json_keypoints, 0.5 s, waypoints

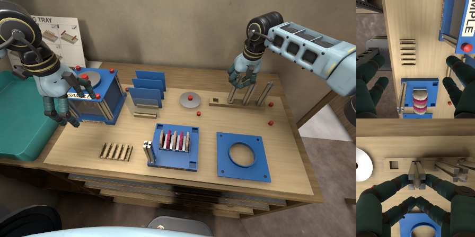R 635 -163 1027, 14 0 -99, 1 -100 0, 16, tips 19 -14 130, 19 18 131, -19 6 127, -19 -6 127. L 382 327 1105, 1 0 -100, 100 -1 1, 86, tips 19 51 131, 19 -51 131, -19 -51 131, -19 51 131. Base. Head 7 54. Camera 128 10 1456, 58 7 -81, 13 -99 0
{"right": {"points": [619.2, -163.2, 1146.3, 635.3, -145.4, 1027.3, 635.6, -181.2, 1027.4], "thumb": [18.6, -14.3, 130.5], "index": [18.6, 17.7, 130.6], "middle": [-18.6, 6.0, 127.1], "ring": [-18.6, -5.6, 127.1]}, "left": {"points": [380.8, 326.7, 1225.1, 434.5, 326.4, 1105.5, 328.9, 327.0, 1104.7], "thumb": [18.6, 50.8, 131.2], "index": [18.6, -51.0, 131.2], "middle": [-18.6, -50.8, 131.1], "ring": [-18.6, 51.1, 131.4]}, "base": [0.0, 0.0, 0.000], "head": [0.126, 0.942]}

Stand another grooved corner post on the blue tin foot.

{"right": {"points": [551.9, -53.2, 1181.1, 568.0, -42.8, 1062.2, 568.2, -63.9, 1062.2], "thumb": [18.6, -1.2, 125.5], "index": [18.6, -3.4, 121.6], "middle": [-18.6, -4.1, 122.2], "ring": [-18.6, 4.4, 122.3]}, "left": {"points": [380.1, 327.0, 1225.2, 434.2, 326.7, 1105.7, 328.1, 327.3, 1104.8], "thumb": [18.6, 51.0, 131.2], "index": [18.6, -51.4, 131.2], "middle": [-18.6, -51.6, 130.9], "ring": [-18.6, 52.0, 131.2]}, "base": [0.0, -0.1, 0.000]}
